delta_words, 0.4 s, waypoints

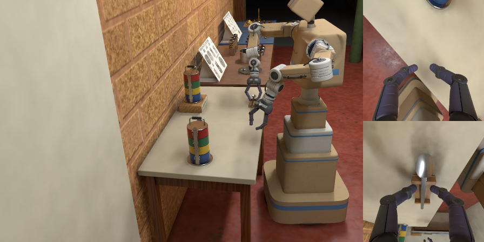R 400 954 2205, -11 91 -41, 97 0 -25, 28, tips 0 -22 146, 0 22 147. L 305 862 1642, -43 90 -1, -59 -28 76, 25, tips 0 21 145, 0 -20 146. Base. Camera 1722, -4 44 90, 100 9 0

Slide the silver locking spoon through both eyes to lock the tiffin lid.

R up 2 near 1 close 15t500509500i500492500 L right 0 open 1t500501500i500500500 B500500500
